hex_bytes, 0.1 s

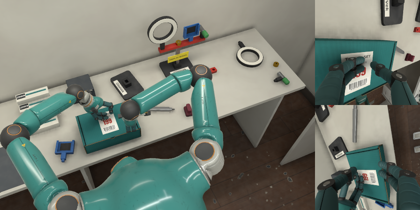R -119 1142 751, -10 90 43, 15 44 -88, 49, tips 0 -33 145, 12 32 147, -12 33 147. L -228 1211 825, 44 88 17, 83 -47 31, 12, tips 0 15 146, 12 -14 146, -12 -14 147. Base. Camera 1307, 0 81 59, 100 0 0

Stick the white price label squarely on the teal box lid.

8797DD7D17CA82483A9B0800800800800800800800800800800800800800800800D698008008008007FB810800800800800800800
